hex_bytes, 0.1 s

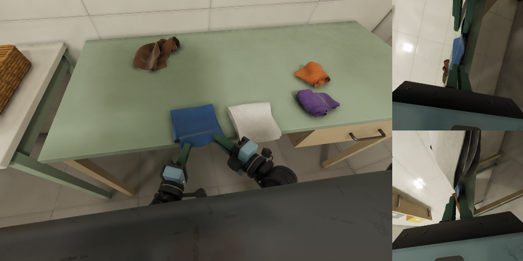R 70 457 251, -68 19 71, 2 97 -23, 10. L -30 469 225, 27 7 96, 3 100 -9, 5. Base. Head -8 58. Camera 1281, 0 85 53, 100 0 0

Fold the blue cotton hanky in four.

800800800800800800FFF800800800800800800FFF800800800800800
